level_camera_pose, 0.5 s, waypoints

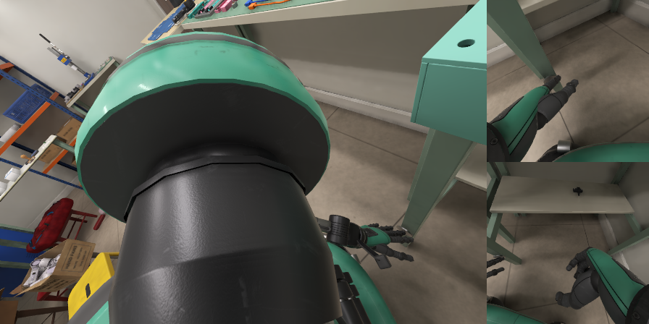R 188 555 -142, -36 88 31, 93 33 14, 32, tips 15 13 124, 15 76 125, 7 44 74, -10 40 66, -21 39 60. L 38 755 86, -8 89 -46, -81 -32 -48, 49, tips 69 -88 86, 35 -146 93, 6 -157 97, -23 -148 94, -49 -123 83. Base. Head 80 49. Camera 981, -41 71 58, 86 50 0
R547639215464588531593533514032t500500500i500500500m500500500r500500500l500500500 L510689271492589454419468452049t500500500i500500500m500500500r500500500l500500500 B500500500 E500500

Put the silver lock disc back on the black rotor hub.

R549644234458573554590526534026t500505500i500498500m500500501r501500500l500501500 L510675272503585447416473453052m501492484l500499499 E499500
